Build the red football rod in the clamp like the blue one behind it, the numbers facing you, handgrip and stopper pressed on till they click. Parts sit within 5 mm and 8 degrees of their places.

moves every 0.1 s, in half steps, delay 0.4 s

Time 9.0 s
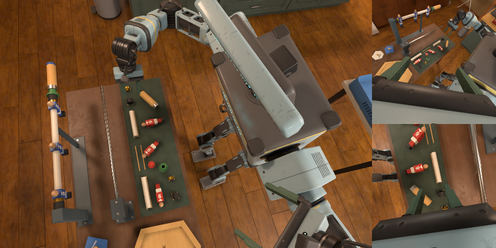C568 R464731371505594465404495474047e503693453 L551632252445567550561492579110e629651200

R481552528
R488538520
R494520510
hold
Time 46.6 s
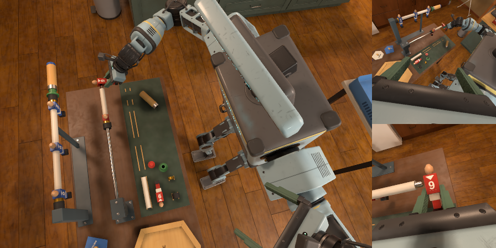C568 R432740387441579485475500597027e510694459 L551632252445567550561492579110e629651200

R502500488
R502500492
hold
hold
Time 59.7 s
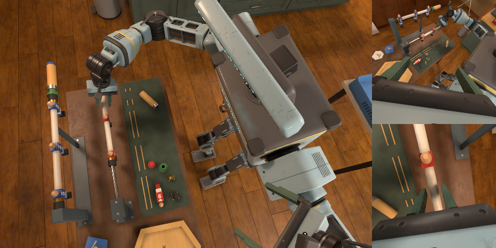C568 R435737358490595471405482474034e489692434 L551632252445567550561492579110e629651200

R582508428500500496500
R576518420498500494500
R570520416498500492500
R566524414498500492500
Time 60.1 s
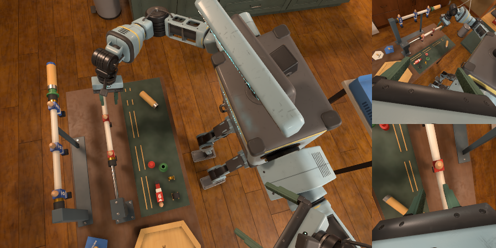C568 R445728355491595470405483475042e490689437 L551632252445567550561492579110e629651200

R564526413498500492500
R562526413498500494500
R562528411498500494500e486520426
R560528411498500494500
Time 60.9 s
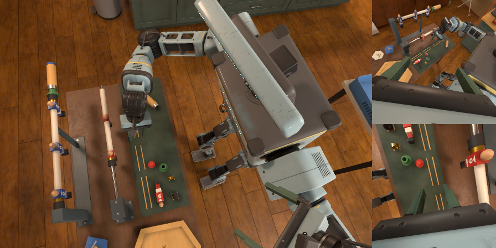C568 R476736320500595468403491475042e483699413 L551632252445567550561492579110e629651200

R544538409498500494500
R536540411
R528540415498500496500
R518536428
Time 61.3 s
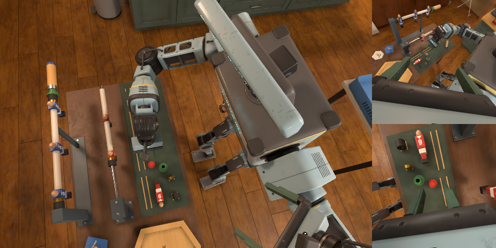C568 R489743300504594467403495475042e483704394 L551632252445567550561492579110e629651200

R507528450498500498500
R501514474
hold
R498500500500500500500
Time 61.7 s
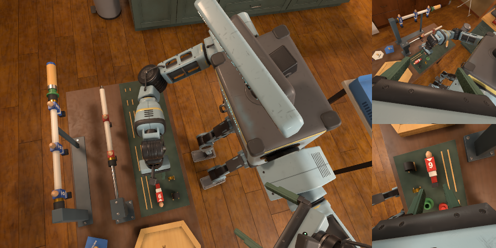C568 R496750283507594467403498475042e488709375 L551632252445567550561492579110e629651200

hold
hold
R502518494
R504536488
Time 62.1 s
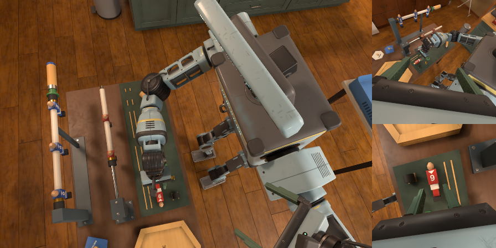C568 R498755273509594466403500475042e490709369 L551632252445567550561492579110e629651200

R504542486
R502536486
R502532488
R504528490
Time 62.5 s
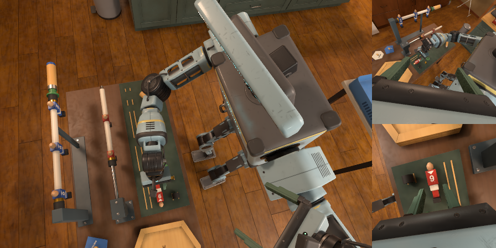C568 R498756273509594466403500475042e491710369 L551632252445567550561492579110e629651200

R502518494
hold
hold
R500498502500500500460
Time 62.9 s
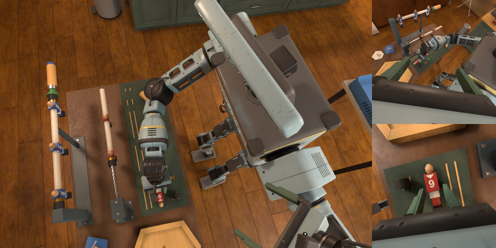C568 R499765270509594467403500475042e494713366 L551632252445567550561492579110e629651200

R500498502500500500460
R500500500500500500461
hold
hold
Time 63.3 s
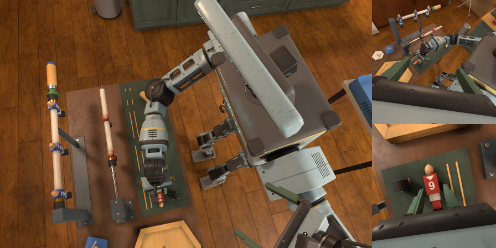C568 R499767269509594466403500475042e495714365 L551632252445567550561492579110e629651200

hold
R500472500
R498446506500502500500
R487440534502512502500
R479448564504522502500
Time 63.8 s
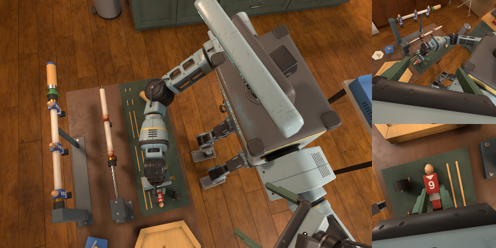C568 R499767269509594467403500475027e494714365 L551632252445567550561492579110e629651200

R470456585504528504500
R470466593502530504500
R468470597502532504500
R468468597502534504500
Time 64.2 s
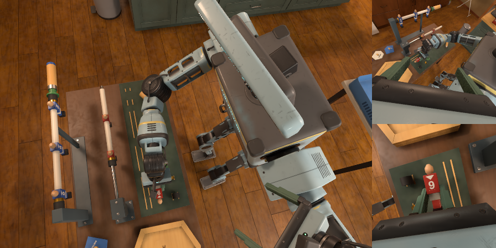C568 R497757274506594467402499481027e491710368 L551632251445566550561492579110e629651200

R466468597502534504500
R468470599502534504500
R468470597500532504500
R466470597498532504500
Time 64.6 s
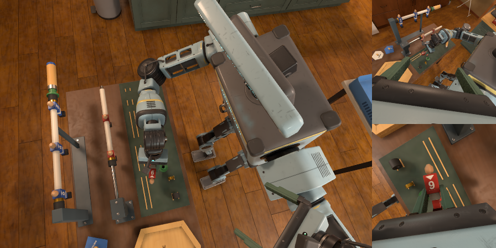C568 R490749294495595468400496504027e486709386 L551632252445566550561492579110e629651200

R468470597498532506500
R468470597498532506500
R466468597496532506500
R466468595496532506500
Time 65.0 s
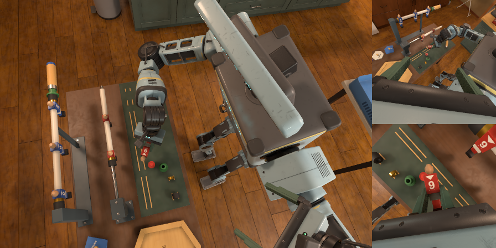C568 R483742316484594470405493529027e485706405 L551632252445566550561492579110e629651200

R466472595496534506500
R464474597494534506500
R460478593492534508500
R456484591490534508500
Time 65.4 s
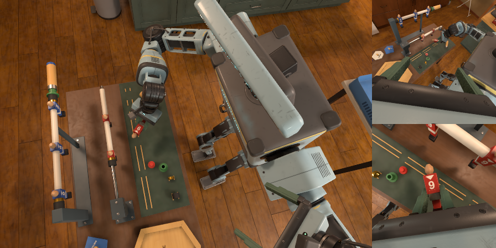C568 R475735337473592473415490552027e488702425 L551632252445566550561492578110e629651200

R450492589490532508500
R446498587492530508500
R438508585490530508500
R432516580490530510500
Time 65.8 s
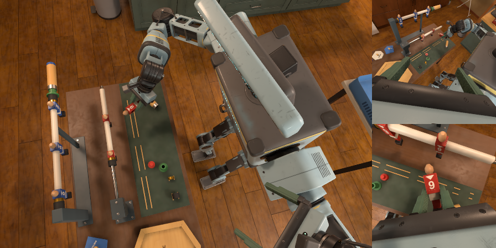C568 R467730358462589477432490572027e497697444 L551632252445566550561492579110e629651200

R428526576488530510500
R426530568488528510500
R429530556488526510500
R435528538490524508500
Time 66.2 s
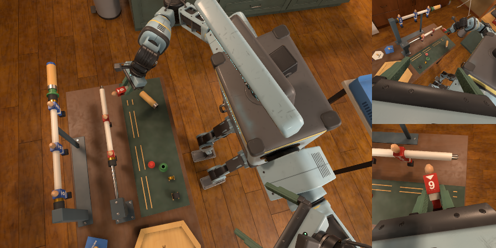C568 R454731376452585480451493587027e508690458 L551632252445566550561492579110e629651200

R448520511494514504500e486514486
R462512487498504502500
R478504483
R494504492
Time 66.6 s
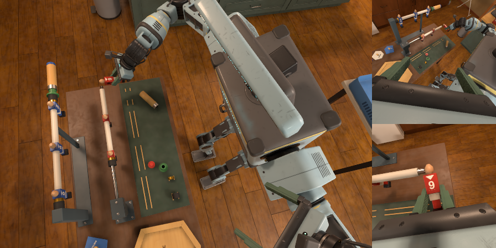C568 R439737390443580484470498596027e514688463 L551632252445567550561492579110e629651200

hold
hold
R502500494
R502500490
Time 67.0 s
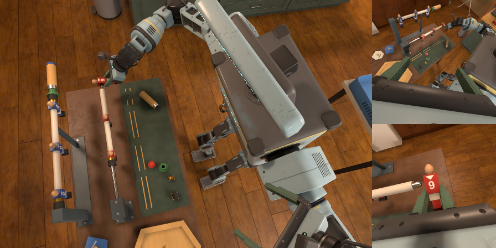C568 R432740389441579484474500597027e511692459 L550632251445567550561492579110e629651200

R502498488
R504498490
R504500490
R502500490
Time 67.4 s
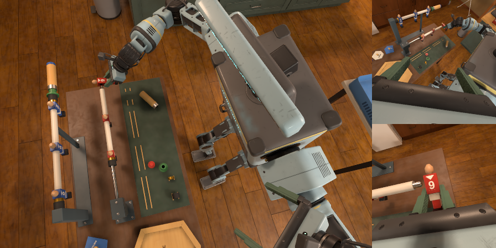C568 R432740388441579484474500597027e510692459 L551632252445567550561492579110e629651200

R502500488
R502500488
R502500492
hold
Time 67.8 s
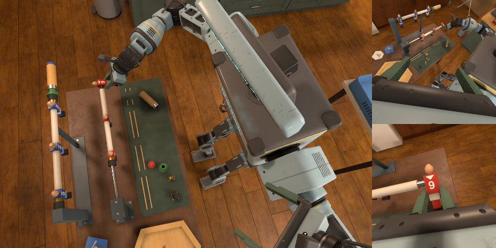C568 R432740386441579484474500597027e509693458 L551632252445567550561492579110e629651200

hold
hold
R507500478
R511500458
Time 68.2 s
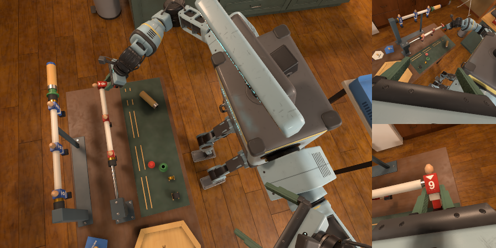C568 R433740384441579484474500597027e508694457 L551632252445567550561492579110e629651200

R513500452
R511500458500500500513
R507500474
hold
hold
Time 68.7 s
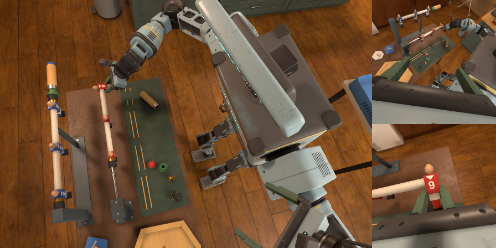C568 R434740381441579484474500597027e507696454 L551632252445567550561492579110e629651200

hold
hold
hold
R518478504
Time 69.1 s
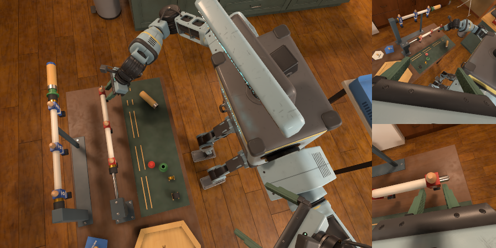C568 R436739374441579484474500597040e504699451 L551632251445567550561492579110e629651200

R538458503500498498503
R557464477506486496500
R569488446514472492500e478500479
R572510422518462488500e465512459
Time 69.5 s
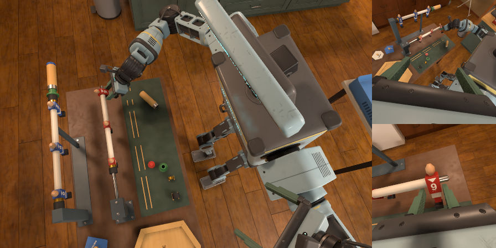C568 R436739374441579484474500597040e504699451 L551632252445567550561492579110e629651200

R570522414518458488500
R568524414516458490500
R570526414514458490500
R570526414514456490500
